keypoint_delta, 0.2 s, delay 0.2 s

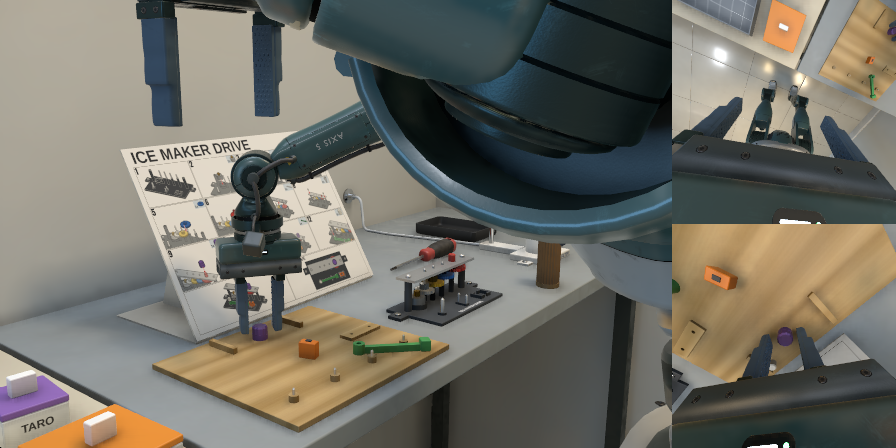R -108 344 947, 0 100 -1, -96 0 -28, 35. L -89 26 564, 0 100 0, 51 0 86, 110. Base. Camera 1226, 0 21 98, 100 1 0

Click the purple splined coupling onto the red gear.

R500507500500500500500500500 L500500500 B500500500
